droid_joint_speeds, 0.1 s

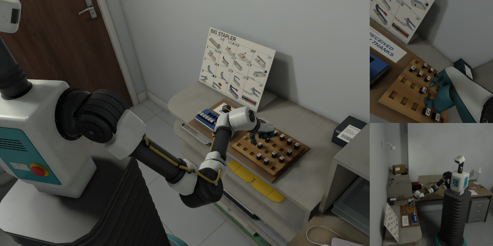R joints -1 36 90 11 -59 43, 429 -503 81, 0 0 -100, 80 -59 0, 17, tips 15 24 124, 15 69 125, 6 43 74, -10 40 66, -22 39 59. Torso joints 442. Base. Camera -411 -565 965, 68 30 -67, 26 -95 -15

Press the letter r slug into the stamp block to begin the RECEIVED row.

[-0.39, 0.61, -0.18, 0.56, 0.51, 0.05, 0.83, 0.000, 0.000, 0.000, 0.000, 0.000, 0.000, 0.000, 0.000, 0.000, 0.000, 0.000, 0.000, 0.000, 0.000, 0.000, 0.000, 0.000, 0.000, 0.00]
